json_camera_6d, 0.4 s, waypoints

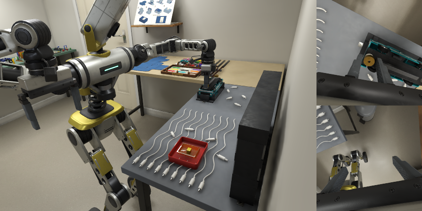R -272 25 553, 7 89 45, -63 39 -68, 110. L 266 -117 1121, 6 89 45, 34 -44 83, 34. Base. Camera 510, -7 -89 -45
{"right": {"position": [-0.272, 0.025, 0.553], "rotation": [0.774, 0.238, -0.586, -0.629, 0.385, -0.675], "gripper": 0.110}, "left": {"position": [0.266, -0.117, 1.121], "rotation": [-0.939, -0.099, 0.330, 0.339, -0.440, 0.832], "gripper": 0.034}, "base": [0.000, 0.000, 0.000]}

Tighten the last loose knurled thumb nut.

{"right": {"position": [-0.272, 0.025, 0.553], "rotation": [0.774, 0.238, -0.586, -0.629, 0.385, -0.675], "gripper": 0.110}, "left": {"position": [0.266, -0.118, 1.121], "rotation": [-0.810, 0.308, -0.499, -0.583, -0.328, 0.744], "gripper": 0.034}, "base": [0.000, 0.000, 0.000]}
